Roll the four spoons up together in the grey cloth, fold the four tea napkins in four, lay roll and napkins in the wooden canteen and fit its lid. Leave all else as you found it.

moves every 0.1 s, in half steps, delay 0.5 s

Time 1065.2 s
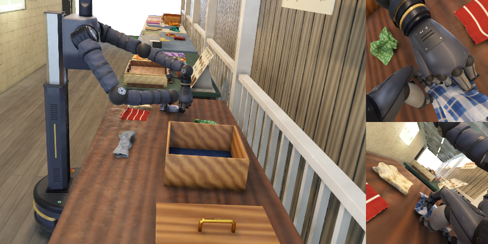C519 R487664773494588547485452586023t515528624i524566625m507566625r490540566l478539559e434626685 L510664777489587549484450585023t515472624i524435625m506434625r490460566l478461559e451591816

R497450507470504497500 L499450513472498495500e501492588
R499454498472512498500 L501454522473492493500
R499462488476520500500 L504462526477486492500
R499470478482528503500 L505472528481480494500
R500478473487532502500 L505480528487478495500
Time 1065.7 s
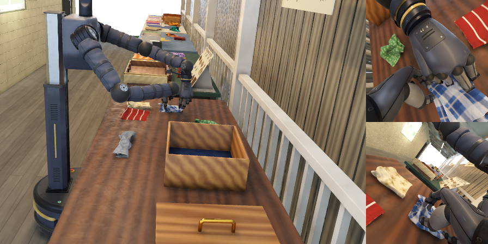C519 R487657773496592539484461591023t515528624i524566625m507566625r490540566l478539559e437621682 L511657777490591539484460590023t515472624i524435625m506434625r490460566l478461559e452590824

R501484470490534503500 L505486528489478495500
R501488470492534503500 L507488530491478494500
R502490472492534503500 L507490530491476494500
R502488472491536504500 L507490530492476496500
R502488472491536504500 L507490530492478496500
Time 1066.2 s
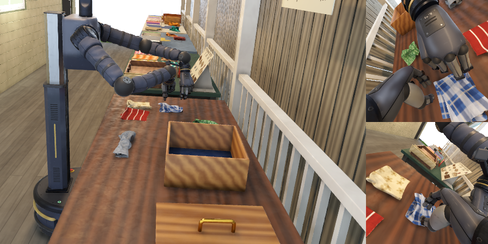C519 R487647769500599517501483599023t515528624i524566625m507566625r490540566l478539559e442612677 L512647782494598517470482594023t515472624i524435625m506434625r490460566l478461559e451590847

R502490469491534504500 L508490529491478494500
R502490472492532503500 L505490528492478496500
R501490474492532503500 L504490526492480496500e486494532
R500492480492526503500 L505492521494484495500
R501494484494518502500e500490493 L504494517495488496500
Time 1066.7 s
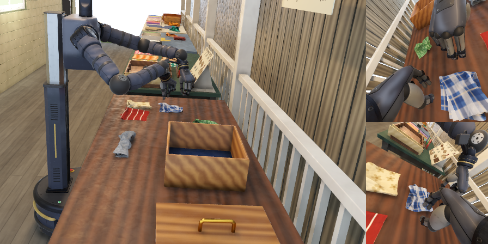C519 R488643761502600509531491595023t515528624i524566625m507566625r490540566l478539559e438608669 L513644789496600509451490587023t515472624i524435625m506434625r490460566l478461559e446591859

R502496489497510500500 L501496509497492500500
hold
hold
hold
R500500503 L499510498500512500500t500504500i500495500m500496500
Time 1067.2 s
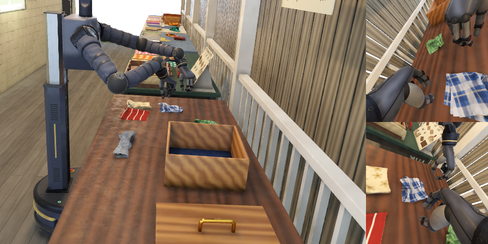C519 R488641754500600501558499581023t515528624i524566625m507566625r490540566l478539559e436606665 L515641796500600500435499576023t515472624i524435625m506434625r490460566l478461559e442590869

L496520498502522499500
L496526498502528499500t500504500m500496500
L495530496501534502500
L494530495501534502500
L495528496500534500500
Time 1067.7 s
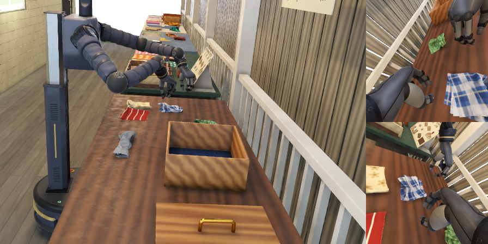C519 R488640752500600500562500579023t515528624i524566625m507566625r490540566l478539559e436605664 L515641797500600499434501575023t515472624i524435625m506434625r490460566l478461559e441590870

L493530497500534500500
L493530497502534499500
L495530496502534499500
L495534496501532502500
L493538497503528500500
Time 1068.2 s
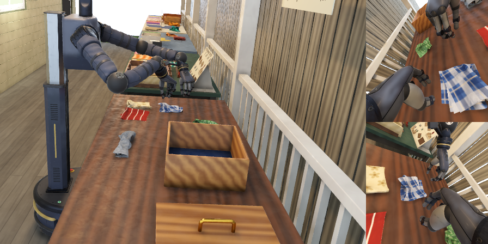C519 R488640753500600500561500579023t515528624i524566625m507566625r490540566l478539559e436605664 L514648796500600500458500591032t515477624i524430625m506429625r490460566l478461559e442594865

L494538499502522499500
L497536500500512500500
L500532500500506500500
L500524500
L500514500
